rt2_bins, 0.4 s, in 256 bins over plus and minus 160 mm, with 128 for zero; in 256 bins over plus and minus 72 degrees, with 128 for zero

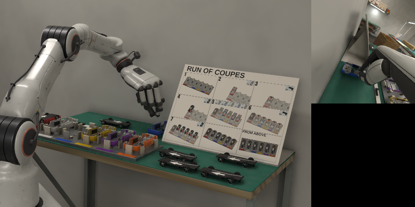R 685 320 71, 23 -10 -97, 28 -95 16, 0, tips 22 53 175, 24 77 176, 9 62 103, -14 57 92, -30 56 83. Base. Camera -260 -1224 497, 51 83 -21, 86 -51 5

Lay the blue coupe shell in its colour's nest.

0 136 129 121 128 127 127 255 127 125 129 128 131 129 128 128 129 128 129 129 128 128 129 128 128 128
